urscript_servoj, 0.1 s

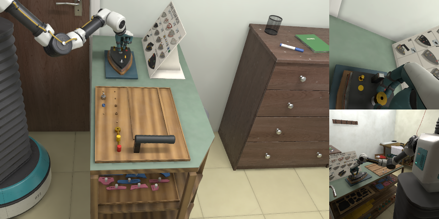R joints 22 35 82 41 -68 -12, 535 -453 84, 0 0 -100, 99 11 1, 17, tips 16 29 124, 24 61 126, 6 60 125, -10 43 56, -22 42 51. Torso joints 405. Base. Camera -881 -1300 979, 74 28 -61, 45 -88 13
servoj([0.3775, 0.6180, 1.4301, 0.7179, -1.1833, -0.2036])
rq_move(210)
set_thumb([0.016, 0.029, 0.124])
set_index([0.024, 0.061, 0.126])
set_middle([0.006, 0.060, 0.125])
set_ring([-0.010, 0.043, 0.056])
set_little([-0.022, 0.042, 0.051])
set_torso([0.405])
set_base([0.000, 0.000, 0.0000])

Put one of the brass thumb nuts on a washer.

servoj([0.3783, 0.6097, 1.4228, 0.7043, -1.1802, -0.2094])
rq_move(250)
set_thumb([0.017, 0.043, 0.120])
set_index([0.022, 0.053, 0.123])
set_middle([0.006, 0.054, 0.122])
set_ring([-0.010, 0.044, 0.055])
set_little([-0.021, 0.041, 0.052])
